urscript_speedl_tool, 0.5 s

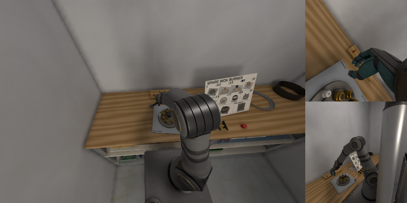R 43 585 481, 6 99 8, -20 -7 98, 20, tips 13 23 104, 20 56 105, 6 56 105. Base. Camera 694, 0 76 65, 100 0 0

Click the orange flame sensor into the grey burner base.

speedl(in_tool([-0.010, 0.197, 0.018, -0.02, 0.13, -0.48]), a=5)
rq_move(191)
set_thumb([0.000, 0.000, 0.000])
set_index([0.000, 0.000, 0.000])
set_middle([0.000, 0.000, 0.000])
set_base([0.000, 0.000, 0.000])
